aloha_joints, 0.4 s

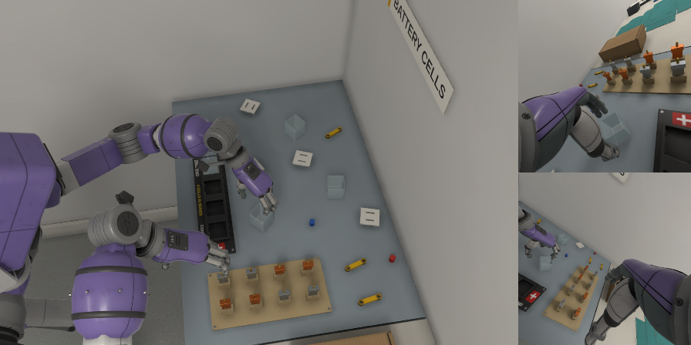R joints 153 27 -78 106 -97 100 -103, 505 -25 290, 0 0 -100, 100 0 0, 96, tips 15 -12 123, 21 106 124, 4 106 125, -13 107 122. L joints 104 45 -46 81 78 -77 -15, 644 222 92, 0 0 -100, -74 67 0, 64, tips 15 -7 124, 24 -86 125, 6 -86 125, -10 -40 66. Torso joints 252. Base. Camera 625 -453 1179, 3 58 -82, 99 -10 -4
[1.811, 0.777, -0.807, 1.419, 1.359, -1.352, -0.264, 0.66, 0.015, -0.007, 0.124, 0.024, -0.086, 0.125, 0.006, -0.086, 0.125, -0.010, -0.040, 0.066, 2.674, 0.479, -1.355, 1.856, -1.698, 1.740, -1.794, 1.00, 0.015, -0.012, 0.123, 0.021, 0.106, 0.124, 0.004, 0.106, 0.125, -0.013, 0.107, 0.122, 0.252, 0.000, 0.000, 0.000]

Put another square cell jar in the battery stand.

[1.829, 0.720, -0.833, 1.341, 1.374, -1.340, -0.343, 0.67, 0.015, -0.007, 0.124, 0.024, -0.086, 0.125, 0.006, -0.087, 0.125, -0.010, -0.040, 0.066, 2.674, 0.480, -1.354, 1.856, -1.697, 1.740, -1.794, 1.00, 0.015, -0.012, 0.123, 0.021, 0.106, 0.124, 0.004, 0.106, 0.125, -0.013, 0.107, 0.122, 0.252, 0.000, 0.000, 0.000]
